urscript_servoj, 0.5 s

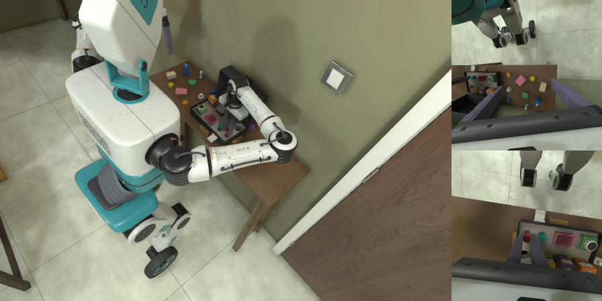R joints 96 33 -96 107 -86 86 -104, 425 -113 66, 0 0 -100, 4 100 0, 19. L joints 78 66 -45 99 105 -116 43, 408 339 221, -2 -27 -96, -7 96 -27, 128. Torso joints 293. Base. Camera -204 -559 980, 48 33 -81, 71 -69 14
servoj([1.6762, 0.5775, -1.6730, 1.8625, -1.4997, 1.5031, -1.8209]) # right
rq_move(218) # right
servoj([1.3560, 1.1469, -0.7803, 1.7207, 1.8394, -2.0302, 0.7437]) # left
rq_move(0) # left
set_torso([0.293])
set_base([0.000, 0.000, 0.0000])

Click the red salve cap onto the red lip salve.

servoj([1.6816, 0.5764, -1.6776, 1.8600, -1.4945, 1.5006, -1.8230]) # right
rq_move(253) # right
servoj([1.9373, 1.0955, -1.4664, 1.6838, 1.8679, -1.9356, 0.6433]) # left
set_torso([0.291])
set_base([0.000, 0.000, -0.0001])
